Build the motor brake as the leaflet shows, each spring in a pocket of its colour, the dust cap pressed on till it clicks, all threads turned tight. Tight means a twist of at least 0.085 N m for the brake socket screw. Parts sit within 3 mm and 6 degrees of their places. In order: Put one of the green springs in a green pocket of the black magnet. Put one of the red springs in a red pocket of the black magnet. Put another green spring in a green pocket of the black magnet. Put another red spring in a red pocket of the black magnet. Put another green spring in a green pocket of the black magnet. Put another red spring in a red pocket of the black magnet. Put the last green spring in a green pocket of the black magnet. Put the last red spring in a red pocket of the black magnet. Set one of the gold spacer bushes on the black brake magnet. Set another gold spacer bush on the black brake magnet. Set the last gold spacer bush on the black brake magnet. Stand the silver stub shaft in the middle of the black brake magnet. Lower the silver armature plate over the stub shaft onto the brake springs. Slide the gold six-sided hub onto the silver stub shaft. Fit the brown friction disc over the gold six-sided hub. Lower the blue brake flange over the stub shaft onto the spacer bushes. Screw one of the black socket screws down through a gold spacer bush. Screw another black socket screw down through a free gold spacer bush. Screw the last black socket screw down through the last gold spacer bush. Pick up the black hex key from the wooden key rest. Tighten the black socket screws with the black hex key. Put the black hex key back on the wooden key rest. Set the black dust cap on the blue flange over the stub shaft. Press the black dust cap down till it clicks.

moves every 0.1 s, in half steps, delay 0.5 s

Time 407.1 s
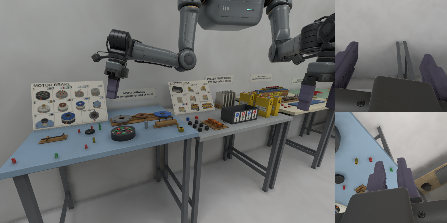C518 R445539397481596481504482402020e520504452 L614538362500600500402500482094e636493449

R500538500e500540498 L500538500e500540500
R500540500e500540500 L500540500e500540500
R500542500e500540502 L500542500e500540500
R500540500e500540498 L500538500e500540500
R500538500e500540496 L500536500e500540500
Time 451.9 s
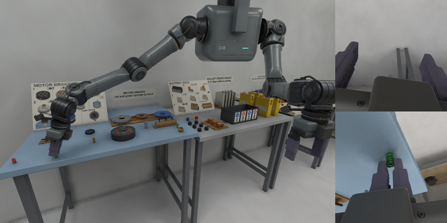C518 R379596391465593494515500401011e459512450 L614578362500600500402500482094e636535448

R589504567502528496500e572574541
R587506565502530498500e583572528
R587504565500530498500
R587504565500528498500
R589506565502528498500
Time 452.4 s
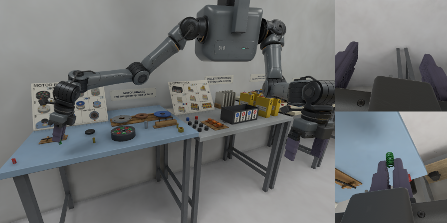C518 R388581398465593497505499400011e466523464 L613578362500600500402500482094e636534448

R589504563502530498500
R589504563502530500500
R587506561502528500500
R582508558502526500500
R572512551500522500500
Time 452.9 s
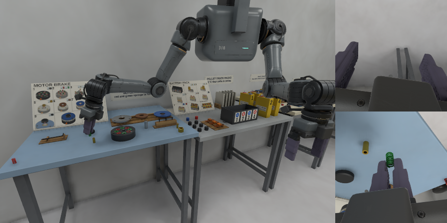C518 R412581417466594507479499402011e492541470 L614578362500600500402500482094e636535448

R550520534500516500500
R528526519500510500500
R509518507
hold
hold
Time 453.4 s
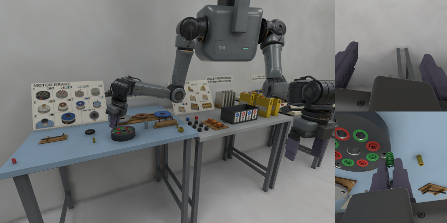C518 R435582434468593516454500411011e516547478 L614578362500600500402500482094e636535448

R502500498
hold
R500504498
R500510498
R500512498
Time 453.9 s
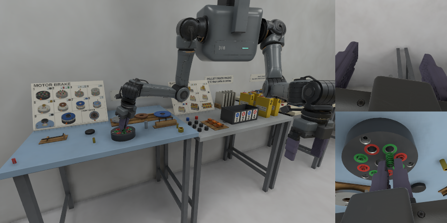C518 R440586438469593518448499414011e518547483 L614578362500600500402500482094e636535448

R500510500
R500510500
R500512498
R500512500
R500508500
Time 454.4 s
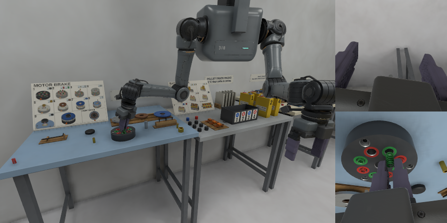C518 R440587438469593518448500414011e517547484 L614578362500600500402500482094e636535448

hold
hold
R500500500
hold
R500500500500500500510
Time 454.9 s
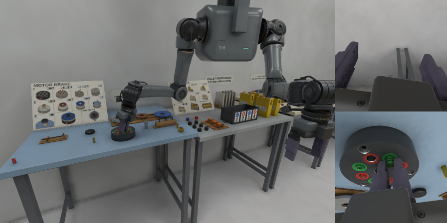C518 R440590438469593518448500414011e515546487 L614578362500600500402500482094e636535448

R500500500502500500509
hold
hold
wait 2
R496488498498498500500
R489466493498496500500
